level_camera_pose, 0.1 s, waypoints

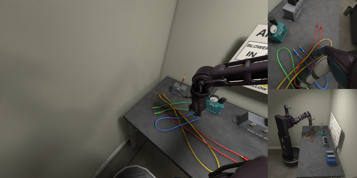R 296 383 285, -7 85 52, 47 49 -74, 81, tips 13 -11 103, 20 89 104, 5 90 105, -9 33 56, -18 33 50. Base. Head -7 43. Camera 538, 0 69 73, 100 0 0
R574596321493585552547549426081t500500500i500500500m500500500r500500500l500500500 B500500500 E500500

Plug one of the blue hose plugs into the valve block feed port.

R575597321493585552547549426078t500508501i500490501m500492500
